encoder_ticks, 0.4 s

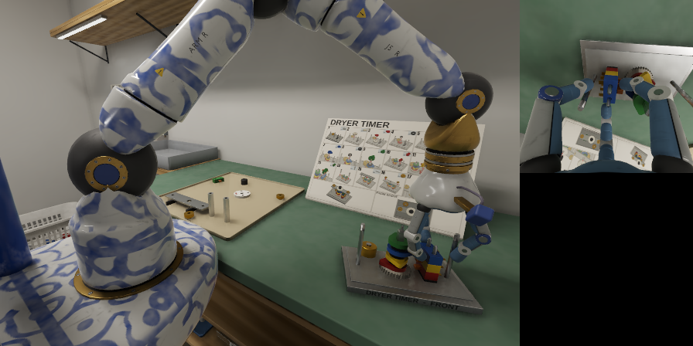R joints 36 35 -23 95 21 48 -152, 380 -411 73, 10 -7 -99, 11 99 -6, 45, tips 0 -30 147, 27 15 147, -27 15 147. Torso joints 522. Base. Camera -96 -367 320, 79 55 -29, 57 -82 0
2460,2450,1782,3125,2289,2592,316,45,0,-30,147,27,15,147,-27,15,147,522,0,0,2048

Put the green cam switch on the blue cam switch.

2437,2413,1752,3104,2275,2651,330,46,0,-32,147,27,16,147,-28,16,147,522,0,0,2048
